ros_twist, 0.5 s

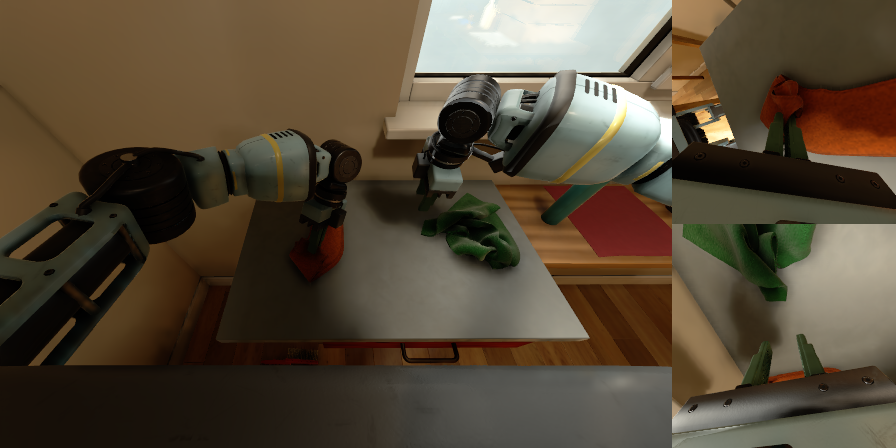R 538 -192 286, 13 -1 -99, -99 9 -13, 36. L 473 51 188, -41 27 -87, 72 -49 -49, 4. Base. Head 0 52. Camera 177 0 654, 62 0 -79, 0 -100 0

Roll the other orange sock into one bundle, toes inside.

right_twist: {linear: {x: 0.000, y: 0.000, z: 0.000}, angular: {x: 0.00, y: 0.00, z: 0.00}}
right_gripper: {position: 0.036}
left_twist: {linear: {x: 0.012, y: -0.011, z: -0.017}, angular: {x: 0.03, y: 0.05, z: 0.04}}
left_gripper: {position: 0.000}
cmd_vel: {linear: {x: 0.000, y: 0.000}, angular: {z: 0.000}}
head: {pan: 0.00, tilt: 0.00}
